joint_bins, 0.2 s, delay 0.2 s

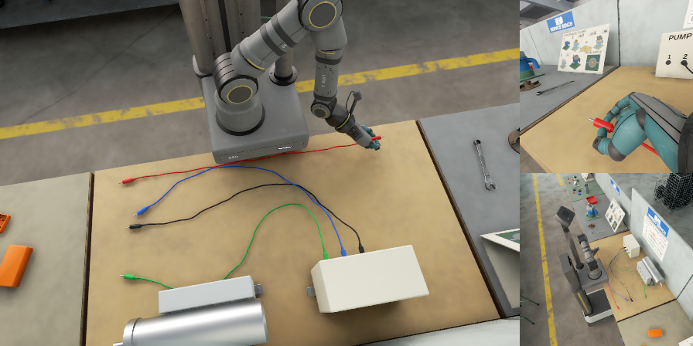R joints -95 41 -12 136 31 -53 69, 185 407 33, -8 76 -64, 99 11 0, 4, tips 15 26 90, 15 48 91, 5 38 53. Torso joints 574. Base. Camera 616 -18 918, -41 5 -91, 19 98 -3

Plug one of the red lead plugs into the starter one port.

131 106 121 136 140 143 116 0 128 132 126 129 125 126 128 128 128 128 128 128 128
